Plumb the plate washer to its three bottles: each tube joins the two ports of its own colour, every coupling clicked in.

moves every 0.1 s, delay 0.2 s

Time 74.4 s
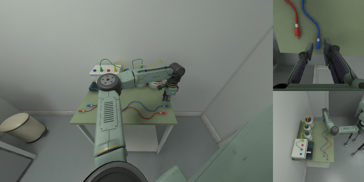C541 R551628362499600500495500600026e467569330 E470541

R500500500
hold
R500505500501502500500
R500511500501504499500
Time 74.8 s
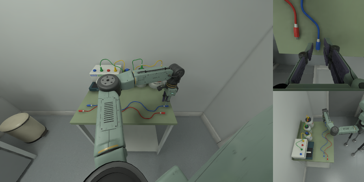C541 R551628362499600500495500600026e467569330 E470541

R500518500500503499500
R500522500
R500519500
R500511500
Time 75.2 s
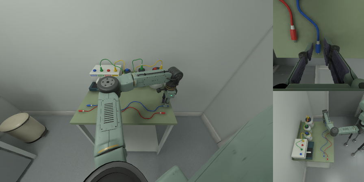C541 R551636362500600500499500600026e466574330 E470541

R500505500
R500502500
R500501500500501500474
hold
hold
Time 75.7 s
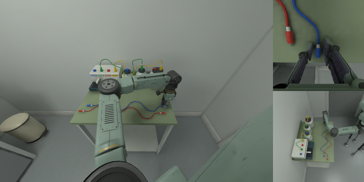C541 R551638362500600501500499600026e466575330 E470541

hold
hold
hold
hold
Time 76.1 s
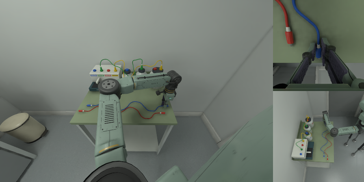C541 R551638362500600501500499600013e466575330 E470541

hold
hold
hold
R500494500e502493500
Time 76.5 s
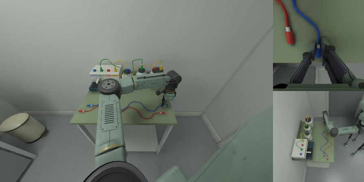C541 R551638362500600501500499600012e466575330 E470541

R499486501500501500500
R495475504500508502500
R491467506500515503500
R486464509501521506500e503478497
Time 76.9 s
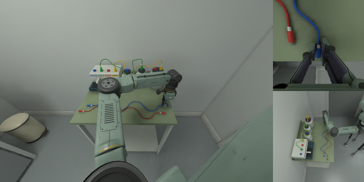C541 R550632363499600501505499600012e466572330 E470541

R482466512502525509500e504475496
R479468514503526511500
R476470515505526512500
R474474516507524513500
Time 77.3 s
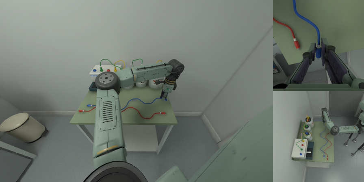C541 R542617368488599506540500592012e467562328 E470541

R473475518509524513500e491477490
R471476519511523513500e485476487
R471478519513522513500e481479486
R470479519515521512500e476481483
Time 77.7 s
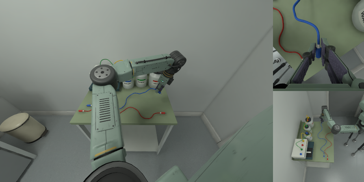C541 R530605376475593525571500571012e463552324 E470541

R468479520517520512500e469492484
R467480521518519511500e464504485
R466481523519518510500e459515485
R467482524521516508500e458513480
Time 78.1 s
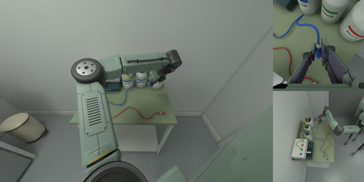C541 R518597383471581552587500549012e449549317 E470541

R466482525522515507500
R465483526523514506500
R464484527524513505500
R463485529525512504500
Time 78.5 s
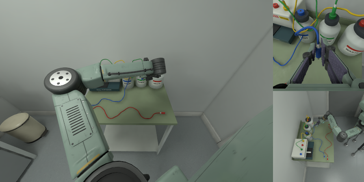C541 R503589394479557580597500526012e432553306 E470541

R464485531525511503500
R466487533525508502500
R468490535523506501500
R474495535517504501500
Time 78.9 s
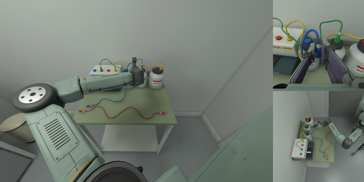C541 R487582407491523597600500509012e417565295 E470541

R481499532510502500500
R489501525
R496502516
R500501508
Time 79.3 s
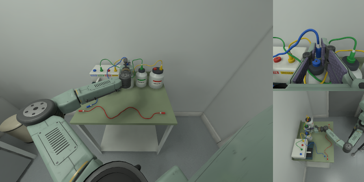C541 R477580421496501600600500504012e416576296 E470541

R500501503500499500500
hold
hold
R500505501501500499500
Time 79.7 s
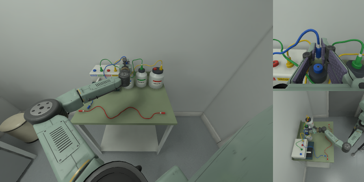C541 R477581424496501600600499504012e417576297 E470541

R500510501502501499500
R500512500
R499512500
R500510500
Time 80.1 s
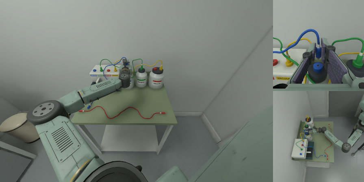C541 R477584424497499600600498503012e417580297 E470541

R500508500
R500509500499500500500
R500510501
R500514501498500500500
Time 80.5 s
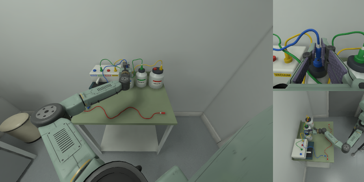C541 R477588424497499600600498503012e416583297 E470541

R500520502496500500500
R500524502495500500500
R500525502495500500500
R500526503
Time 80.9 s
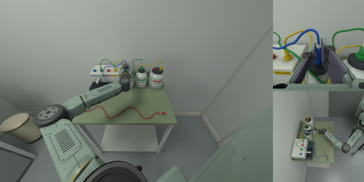C541 R477590425497499600600499503012e417585298 E470541

R500525503
R500517502495500500500
R500509502497500500500
R500503501498500500500
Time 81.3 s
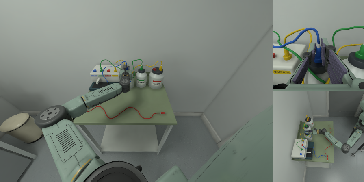C541 R477591425496499600600499504012e417586299 E470541

R500499501499500500500e499491500
R500497501e499492500
R500496500
hold
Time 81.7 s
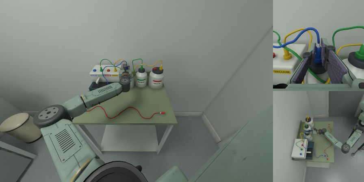C541 R477590424496499600600499503012e417583298 E470541

R500496500
hold
hold
R500499499500500500500
